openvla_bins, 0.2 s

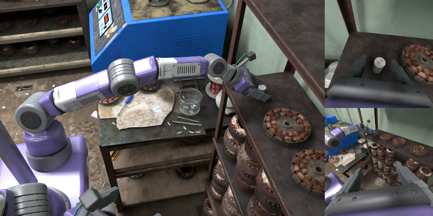R -56 187 570, 56 -12 82, 80 33 -50, 94. L 361 -66 1112, 85 34 41, 4 73 -68, 70. Camera 1182, -2 -68 -73

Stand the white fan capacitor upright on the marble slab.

128 128 128 128 128 128 255 128 128 128 128 128 128 81
